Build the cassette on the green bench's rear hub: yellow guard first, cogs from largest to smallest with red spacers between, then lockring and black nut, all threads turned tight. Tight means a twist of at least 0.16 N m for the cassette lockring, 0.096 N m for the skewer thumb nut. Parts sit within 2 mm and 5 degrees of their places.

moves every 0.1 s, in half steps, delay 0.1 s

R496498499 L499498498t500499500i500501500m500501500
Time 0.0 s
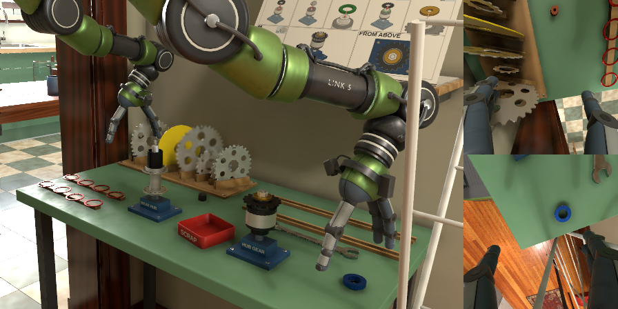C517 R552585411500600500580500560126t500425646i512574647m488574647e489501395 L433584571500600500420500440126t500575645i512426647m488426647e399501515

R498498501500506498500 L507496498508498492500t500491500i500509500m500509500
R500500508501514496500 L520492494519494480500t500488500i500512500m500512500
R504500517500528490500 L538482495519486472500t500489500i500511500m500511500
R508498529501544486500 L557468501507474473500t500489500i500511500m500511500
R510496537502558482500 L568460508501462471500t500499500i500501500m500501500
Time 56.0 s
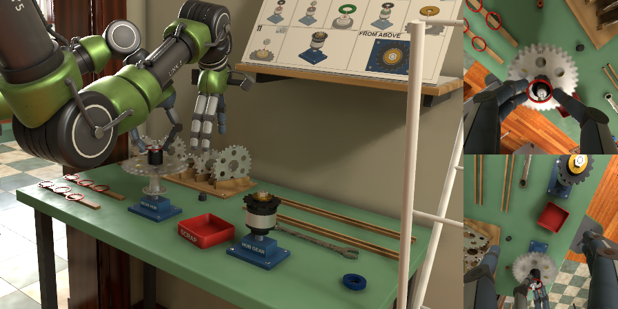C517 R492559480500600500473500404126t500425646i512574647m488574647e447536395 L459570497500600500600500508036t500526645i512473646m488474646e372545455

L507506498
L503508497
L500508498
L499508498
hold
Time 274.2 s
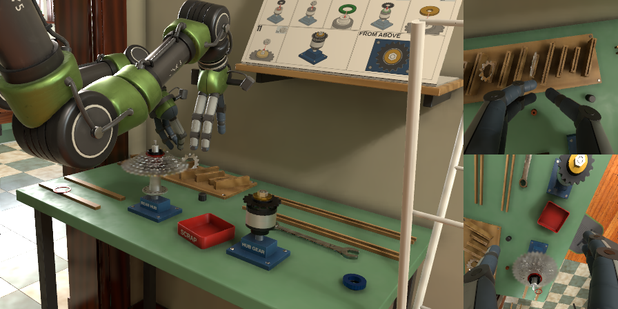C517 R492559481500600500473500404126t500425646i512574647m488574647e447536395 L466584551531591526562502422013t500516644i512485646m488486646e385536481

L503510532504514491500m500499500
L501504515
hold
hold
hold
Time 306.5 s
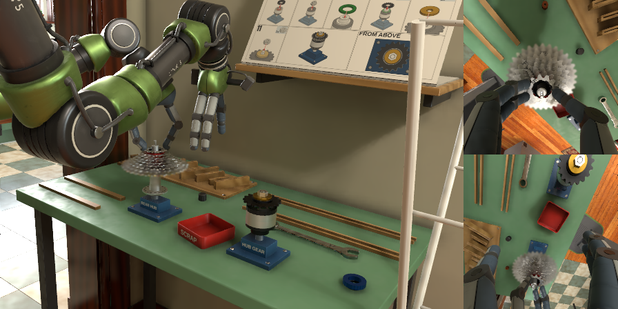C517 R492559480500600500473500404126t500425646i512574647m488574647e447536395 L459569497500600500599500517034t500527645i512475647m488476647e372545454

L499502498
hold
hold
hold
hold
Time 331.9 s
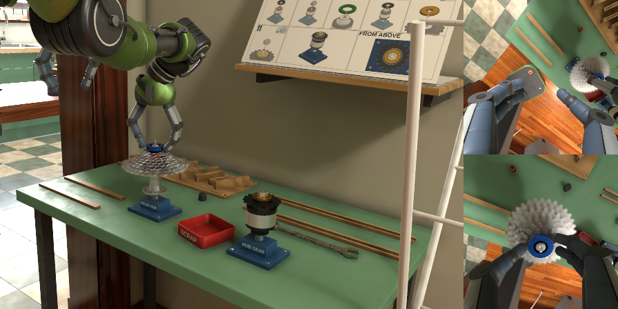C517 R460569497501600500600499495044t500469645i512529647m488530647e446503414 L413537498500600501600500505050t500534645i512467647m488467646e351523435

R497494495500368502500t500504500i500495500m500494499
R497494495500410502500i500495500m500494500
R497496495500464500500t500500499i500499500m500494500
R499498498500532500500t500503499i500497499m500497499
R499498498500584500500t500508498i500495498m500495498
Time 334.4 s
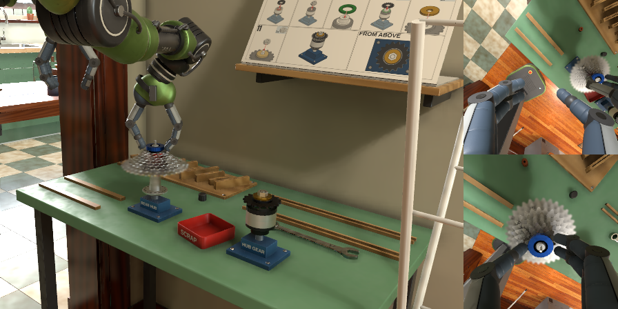C517 R460569497501600500599499516039t500471646i512527647m488527647e447499418 L413537497500600501600500505050t500534645i512467647m488467646e351523435

R497496495500410502500t500501500i500495500m500494500
R497496495500464502500i500495500m500499499
R499496496500532500500t500504499i500498500m500496499
R499498496500584500500t500509498i500496499m500494498
R499498496500620500500t500513496i500493497m500490497
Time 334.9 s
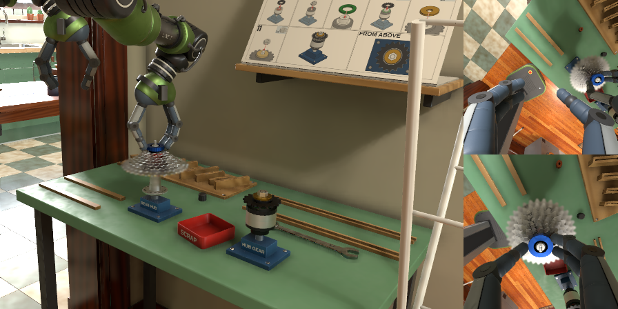C517 R460569498500600500587500550035t500472646i512524647m488525647e448490427 L413538498500600501600500505050t500534645i512467647m488467646e350523435

R499498496500636500500i500492497m500489497
R499498498500642500500t500512497m500489497
R499498498501644502500
R499496498501644502500
R499496498502642500500
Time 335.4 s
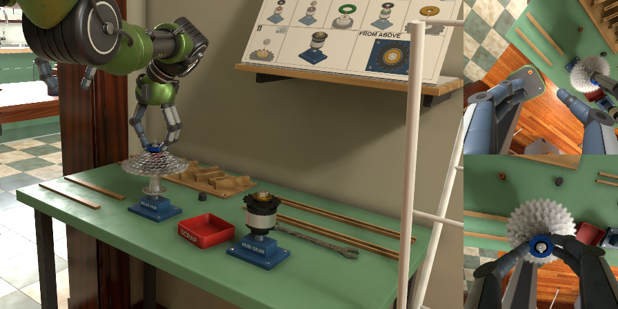C517 R460569498501600499593499464033t500474645i512523646m488524647e445505411 L413537498500600501600500505050t500534645i512467647m488467646e350523435

R499496498502640500500
R499496498504630499500
R496496499504590499500
R496496499504548499500
hold
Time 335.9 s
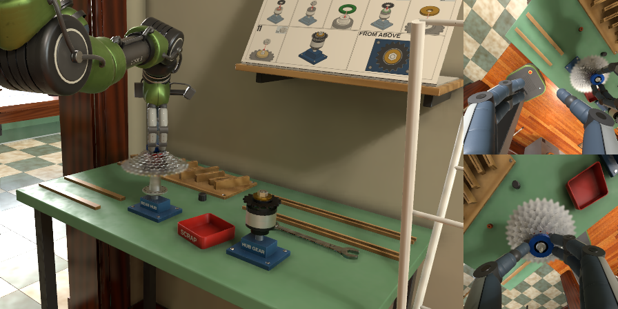C517 R460569497500600499521499402033t500474645i512523646m488524647e438514398 L413537497500600501600500505050t500534645i512467647m488467646e351523435

hold
hold
hold
R496496499502504500500t500506499i500496499m500494499
R498496500502498500500t500499500i500499500m500499500
R496496499500460500500t500498500i500501500m500501500
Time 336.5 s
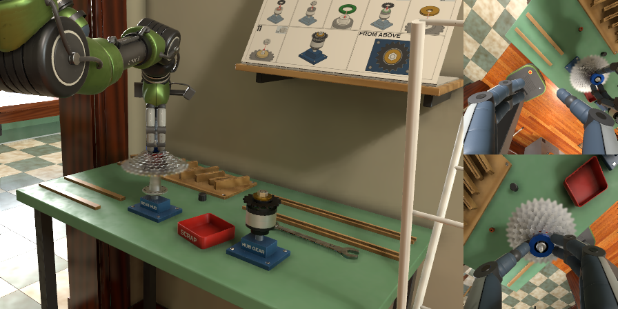C517 R460569497500600500516500401034t500474646i512524646m488525647e437515397 L413537497500600501600500505050t500534645i512467647m488467646e351523435

R497498497500412500500t500497500i500502500m500502500
R496498499500378500500t500497500i500504500m500504500
R498498500502364500500t500497500m500504500
R500496500501360502500t500498500i500503500m500504500
R500496498501358502500
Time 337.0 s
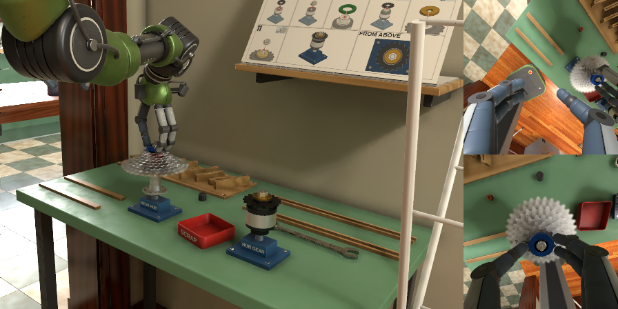C517 R460569497501600499577499436042t500469646i512528647m488529647e442511404 L413537498500600501600500505050t500534645i512467647m488467646e351523435

R500496498501358502500m500501500
R497496497500358502500t500505500i500495500m500494499
R497496497500358500500
R497496495500368502500t500505500i500495500m500494500
R497496495500410502500t500501500i500495500m500495500
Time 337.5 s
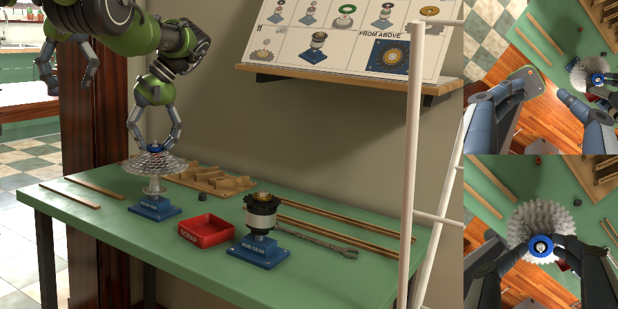C517 R460569497501600501593499536037t500472646i512525647m488526647e448496422 L413537498500600501600500505050t500534645i512467647m488467646e350523435

R497496495498464501500i500495500m500498500
R499496496500532500500t500503499i500498499
R499496498500584500500t500508498i500496498m500495498
R499498496500620500500t500511497i500493498m500491498
R499498496500634500500t500512497i500493498m500491497
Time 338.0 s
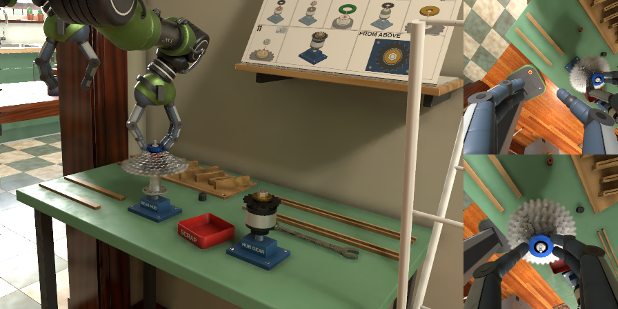C517 R460569498500600500594500534033t500474645i512523646m488525647e448492425 L413537498500600501600500505050t500534645i512467647m488467646e350523435

R499498498500640500500i500492498m500491497
R499498498502642500500t500511497
R499496498502644500500
R499496498504644501500
R499496498502640500500
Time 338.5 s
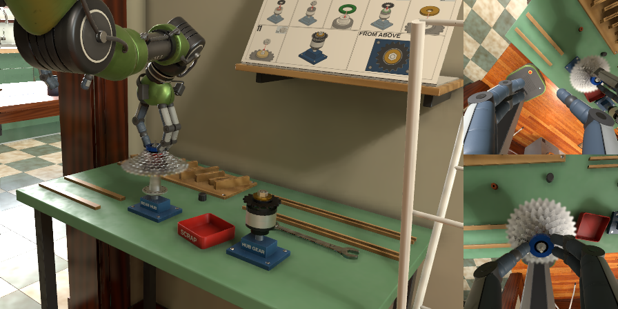C517 R460569498501600499577499436032t500475645i512523647m488524647e444508408 L413537498500600501600500505050t500534645i512467647m488467646e351523435

R499496498504628501500t500508498i500494498m500493498
R498496500504592499500t500503499i500498499m500498499
R498496500504546499500t500499500i500501500m500501500
R497496497500476498500t500498500i500502500m500502500
R497498497500416498500t500497500i500503500m500503500
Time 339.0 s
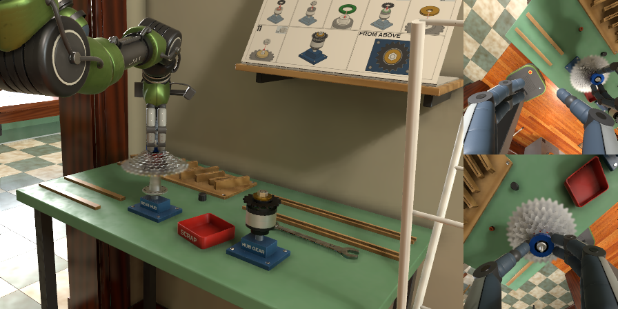C517 R460569498500600500519500402035t500473645i512525647m488526647e438514398 L413537497500600501600500505050t500534645i512467647m488467646e351523435

R499498498500378500500t500496500i500504500m500504500
R500498500502362500500i500503500
R500496500501360502500i500503500
R498496500501358502500
R499496498501358502500
